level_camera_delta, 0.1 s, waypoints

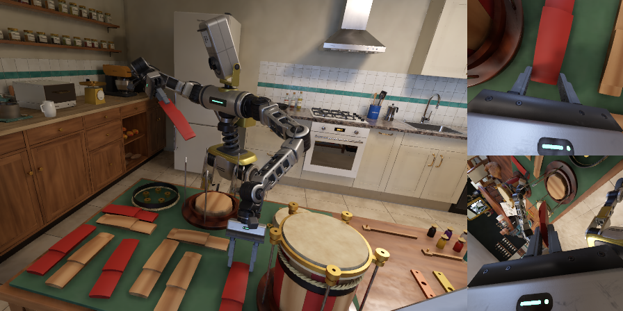R -262 185 1019, 64 62 -46, -30 75 59, 12. L 68 545 548, -9 89 -46, -98 0 20, 51. Base. Camera 572, 3 36 93, 100 -8 0

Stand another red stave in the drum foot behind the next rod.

R500500500500500500488 L497429506499511494490 B499500500
